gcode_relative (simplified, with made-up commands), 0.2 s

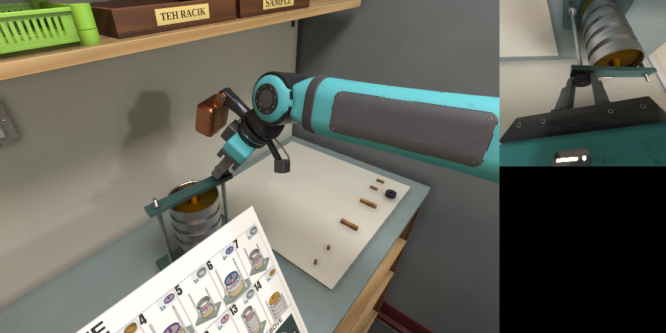R 731 193 1054, 52 32 -79, -53 85 0, 30. Base. Camera 252 413 1407, 71 -43 -56, -54 -84 -3

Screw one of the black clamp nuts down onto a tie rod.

G91 G1 X-1.1 Y0.6 Z-0.1 A0.0 B-0.1 C-13.5 S20.8
